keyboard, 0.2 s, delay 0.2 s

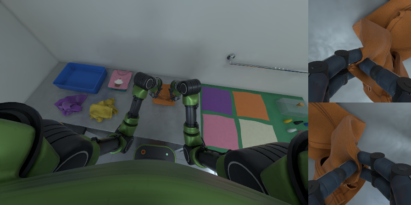R 128 625 372, -3 100 6, 48 7 -88, 0, tips 0 -12 145, 12 5 147, -12 4 146. L 14 625 392, 5 100 5, 75 -7 66, 0, tips 0 8 145, 12 -5 147, -12 -4 146. Base. Head 5 62. Camera 784, 0 88 47, 100 0 0

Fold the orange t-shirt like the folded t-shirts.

R> d1 f2 w3 L> d1 f2 w3
